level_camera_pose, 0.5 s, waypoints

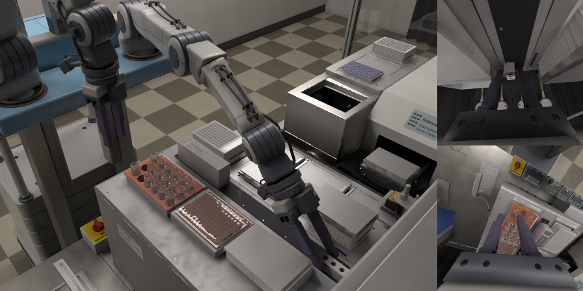R -224 503 689, 0 100 0, 46 0 89, 31. L 198 619 462, 48 71 -52, 74 0 68, 32. Camera 1672, 0 61 79, 100 0 0
R444626422500600500546500589031 L550655365548571448574500568032

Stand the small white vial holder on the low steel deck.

L550655365548571448574500568014
